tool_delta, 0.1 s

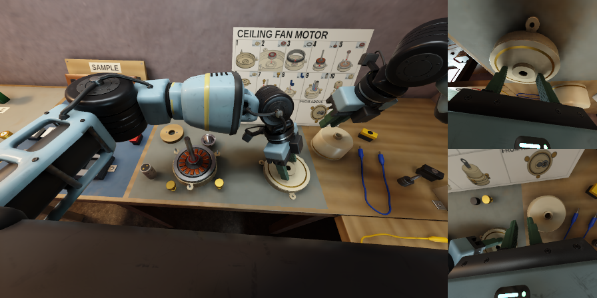R 299 307 301, -2 97 26, 100 0 8, 21. L 190 391 205, 42 87 -26, 53 0 85, 60. Base. Camera 1250, 0 82 57, 100 0 0

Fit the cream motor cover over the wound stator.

R500500500 L500500500500500500460 B500500500
